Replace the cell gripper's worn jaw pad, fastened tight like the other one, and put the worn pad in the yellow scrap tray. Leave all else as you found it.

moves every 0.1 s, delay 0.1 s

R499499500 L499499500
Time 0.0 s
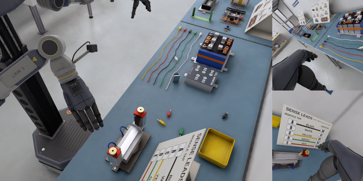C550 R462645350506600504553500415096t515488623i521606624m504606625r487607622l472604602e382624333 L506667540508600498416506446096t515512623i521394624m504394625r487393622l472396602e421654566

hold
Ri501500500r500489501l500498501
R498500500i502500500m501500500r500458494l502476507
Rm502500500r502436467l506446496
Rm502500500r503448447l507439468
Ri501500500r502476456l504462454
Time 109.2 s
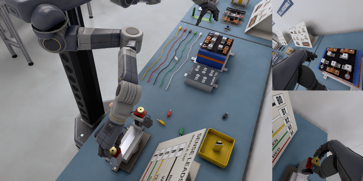C550 R478682333500600500429500430019t517529624i523563626m506563625r490543556l478542550e493636431 L598667518507600496405506469096t515512623i521394624m504394625r487393622l472396602e523654565

R498501501500543499500t501522492e500488462
R498500501500534499500
R498500501501519499500
R498500501501506499500
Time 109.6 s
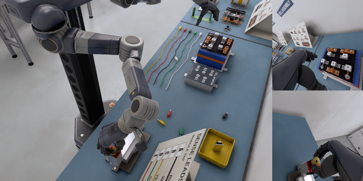C550 R478682333499600499401499488019t516529624i523563625m506563625r490543556l478542550e493634415 L598667518507600496405506469096t515512623i521394624m504394625r487393622l472396602e523654565

hold
Rt501523492i499487496m501492497
Rt500517495i499490497m500494498
Rt500506498i499497499m500498499
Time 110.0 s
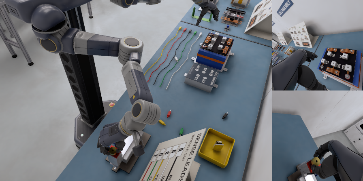C550 R478682333499600500400499493019t516528624i524563625m506563625r490543556l478542550e493634413 L598667518507600496405506469096t515512623i521394624m504394625r487393622l472396602e523654565

Rt500499500i499501500m499501500
R499499500500498499500t500498500i499502500m500502500
R499499501500496499500t500498500i500504500m500504500e501497504
R499500501500487499500t500497500i500504500m500504500e502499513
R499500500500476499500t499496500i500505500m500505500r500498504l500498504
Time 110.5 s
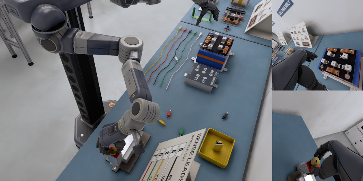C550 R477682333500600500401500488026t516525624i523566626m506566625r490543556l478542550e493634414 L598667518507600496405506469096t515512623i521394624m504394625r487393622l472396602e523654565

R499500500500462500500t499498500i500504500r500499504l500499503e502503534
R499500500500452500500i501502500r500498507l501498506
R499499500500450500500l501499502e499494536
R499499500499452500500t500501500r500500504l500500502e500477526
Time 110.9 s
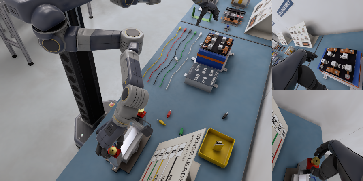C550 R478682333500600501426501433032t515522624i523570626m506570625r490541562l478540555e493634428 L598667518507600496405506469096t515512623i521394624m504394625r487393622l472396602e523654565

R498500500499457500500m501501500r500500502l500500502 Le502499500
R498500500500463500500r500500502
R499499499500467500500
R498501500499468500500r500500502l501500502e499479491
